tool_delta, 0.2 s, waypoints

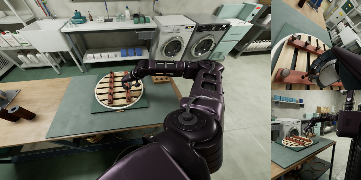R -54 451 375, 0 100 0, -94 0 34, 10, tips 12 27 104, 20 50 105, 5 49 105, -8 36 47, -18 35 43. Base. Head -38 52. Camera 570, 0 78 62, 100 0 0

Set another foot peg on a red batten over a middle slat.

R499499509500500500490t503518493i498488496m500493497r500500500l500500500 B500500500
